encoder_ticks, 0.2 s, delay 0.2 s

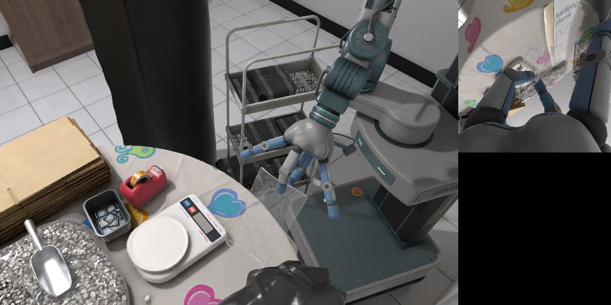R joints 56 -104 -4 137 12 7 12, 482 127 186, 57 33 -75, 65 38 66, 0, tips 0 -11 158, 121 0 141, 0 8 158, -119 0 143. Torso joints 514. Camera 726 522 824, -19 -62 -76, -96 29 -1
2679,868,2004,3604,2183,2129,2184,0,0,-11,158,121,0,141,0,8,158,-119,0,143,514

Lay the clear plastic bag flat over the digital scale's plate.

2680,872,2007,3604,2180,2130,2182,22,0,-20,158,123,0,138,0,21,158,-124,0,138,514
